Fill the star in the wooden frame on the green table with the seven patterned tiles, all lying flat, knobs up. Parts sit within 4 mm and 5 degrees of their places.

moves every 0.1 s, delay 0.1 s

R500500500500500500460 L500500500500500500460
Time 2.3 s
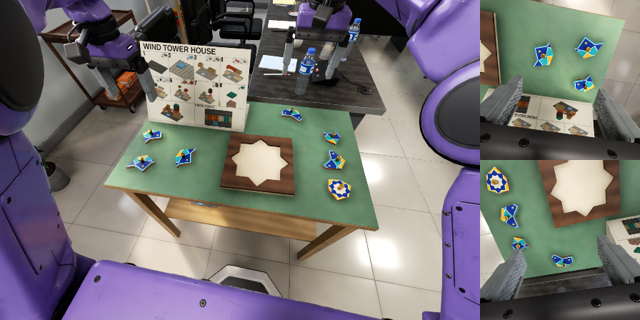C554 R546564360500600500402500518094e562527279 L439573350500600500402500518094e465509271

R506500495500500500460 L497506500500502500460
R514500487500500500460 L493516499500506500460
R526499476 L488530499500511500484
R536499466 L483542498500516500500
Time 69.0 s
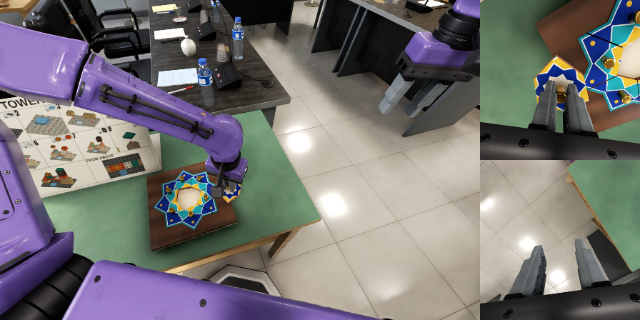C554 R584565324500600500402500518040e588507240 L494626314501600501406500535015e433520292

L436500497500504501500e442507476
L442500496500504501500e447509474
L450501496500503501500e455511475
L461505497500503501500
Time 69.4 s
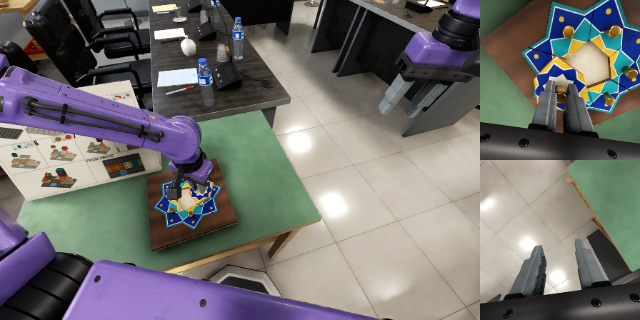C554 R584565324500600500402500518040e589507240 L473626313501600500408501539015e413521284

L471511498
L483517499
L492519500
L497516500
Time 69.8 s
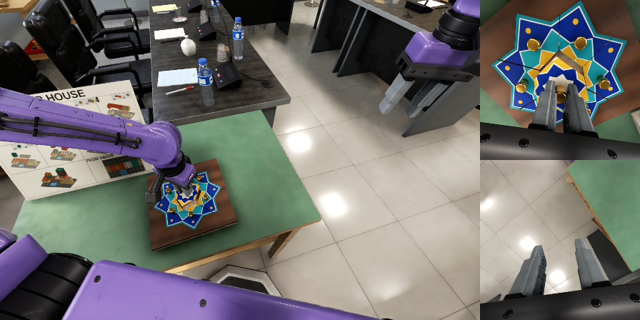C554 R584564324500600500402500518040e589507241 L464630312501600500409500541015e404525280

L499511501
hold
L500502500
hold
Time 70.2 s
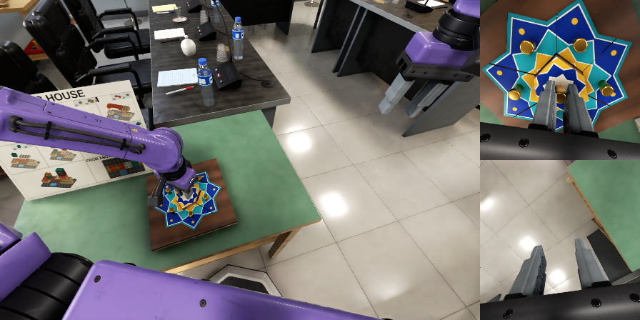C554 R584564324500600500402500518040e588507240 L464634312500600500409500541015e405525283

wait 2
L500501500
L500502500
L500504500
L500506500
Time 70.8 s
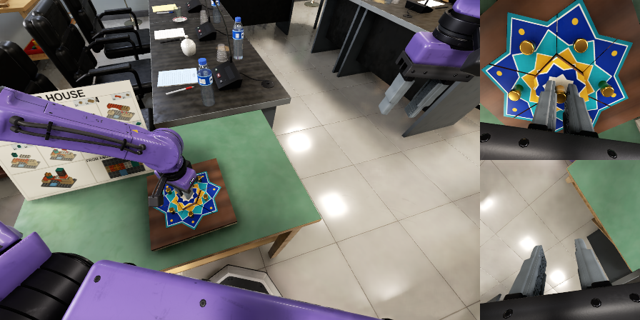C554 R584564324500600500402500518040e588507240 L464634312500600500409500541015e406525283

L500507500
L500507500e501504506
L500505500
hold
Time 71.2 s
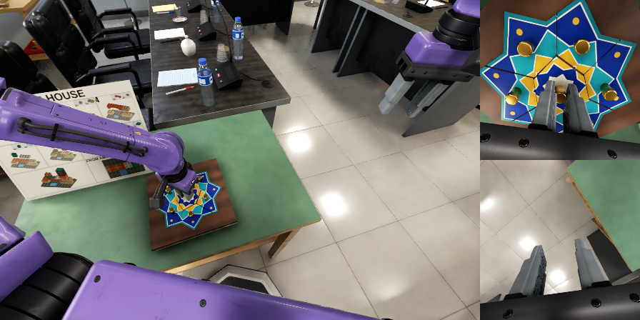C554 R584564324500600500402500518040e588507240 L464636312500600500409500541015e407526285

hold
hold
L500500499500500500525
hold
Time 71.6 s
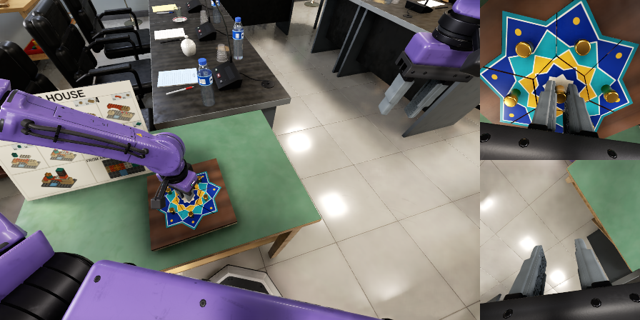C554 R584565324500600500402500518040e588507240 L464637312500600500409500541015e406527285

hold
hold
L500498500
L500487500
L499474500
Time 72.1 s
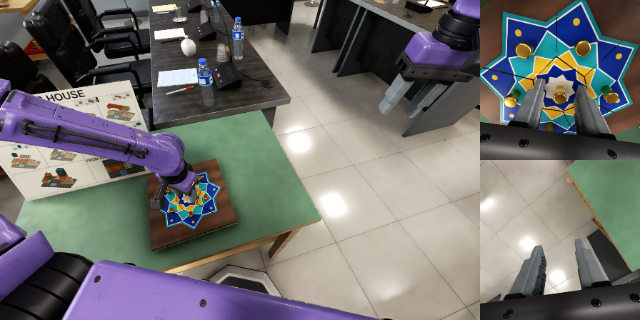C554 R584565324500600500402500518040e588507240 L464637312500600500409500541040e406527285

L494465501500501500500e483496474
L487464502e477500470
L479465503e473505468
L475466504e457530472
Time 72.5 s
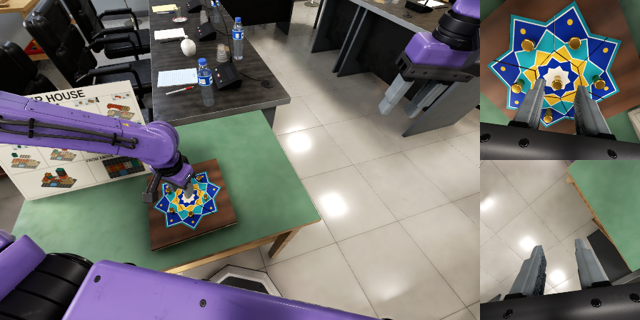C554 R584565324500600500402500518040e588507241 L462627312500600501409500542040e401525278

L472464503e441568480
L469462502499500501500e437595486
L465461503500499501500e452597489
L465464503e471578490
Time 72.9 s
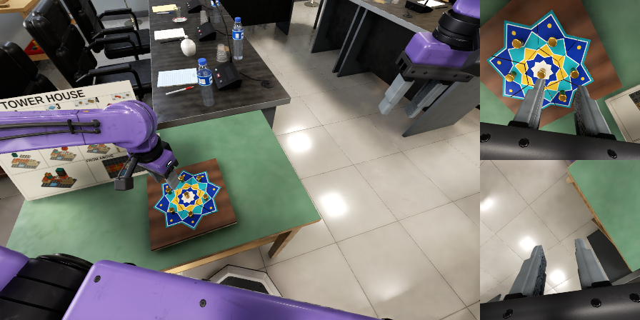C554 R584565324500600500402500518040e588507241 L453615313501600500409501542040e383543269

L470469502e485554492
L477476500e493534495
L484483499
L490491500
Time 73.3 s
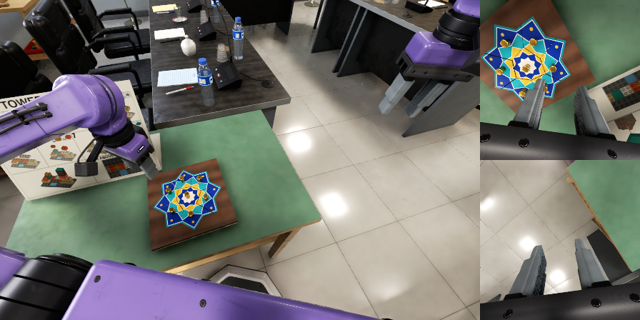C554 R584564324500600500402500518040e588507241 L443604314501600501409501542040e376566266

hold
hold
hold
hold
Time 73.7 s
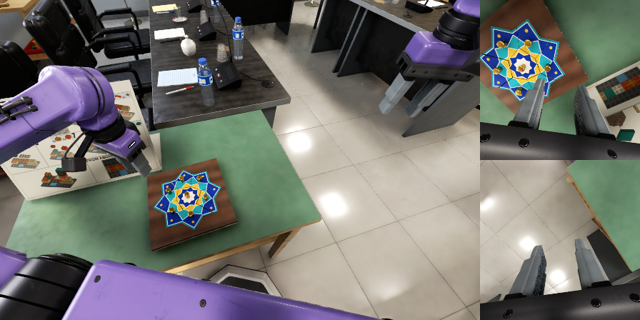C554 R584564324500600500402500518040e588507240 L441601314500600500409500541040e375568265

hold
hold
hold
hold
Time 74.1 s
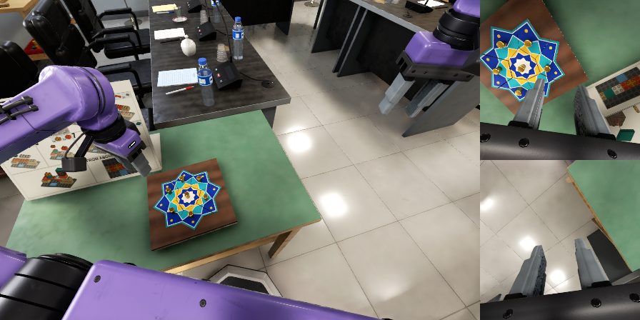C554 R584564324500600500402500518040e588507240 L441601314500600500409500541040e375568266

hold
hold
hold
hold
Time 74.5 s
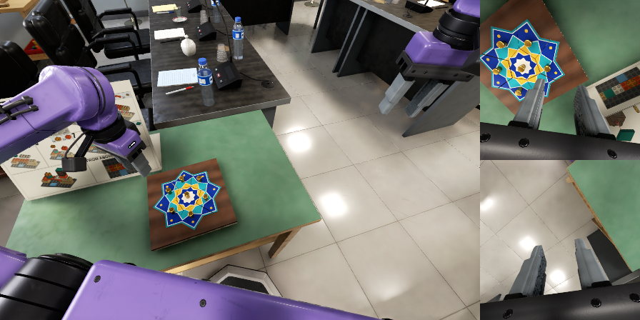C554 R584564324500600500402500518040e588507240 L441601314500600500409500541040e375568266

done
